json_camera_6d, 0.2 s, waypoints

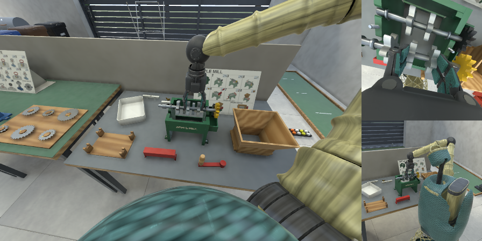R 62 -77 576, 1 70 71, 99 9 -10, 64. Base. Head -19 46. Camera 602, 0 -70 -72
{"arm": {"position": [0.062, -0.077, 0.576], "rotation": [0.131, -0.707, 0.695, 0.991, 0.088, -0.097], "gripper": 0.064}, "base": [0.000, 0.000, 0.000], "head": [-0.331, 0.799]}

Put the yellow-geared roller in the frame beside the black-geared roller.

{"arm": {"position": [0.063, -0.059, 0.594], "rotation": [0.129, -0.709, 0.693, 0.992, 0.091, -0.092], "gripper": 0.054}, "base": [0.000, 0.000, 0.000], "head": [-0.330, 0.799]}
